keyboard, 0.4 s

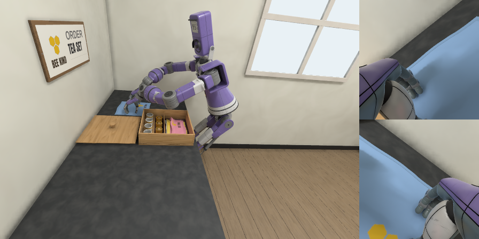R -336 633 1378, 0 100 1, -100 0 -7, 46, tips 15 17 124, 21 77 125, 4 78 125, -13 78 121. L -323 633 1193, -1 100 -2, 100 1 6, 46, tips 15 -16 125, 21 -77 125, 4 -77 125, -13 -77 122. Base. Camera 648, 5 49 87, 100 -10 0

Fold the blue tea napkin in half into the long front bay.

R> f4 thumb 1 -1 0 middle 1 0 1 L> f3 x1
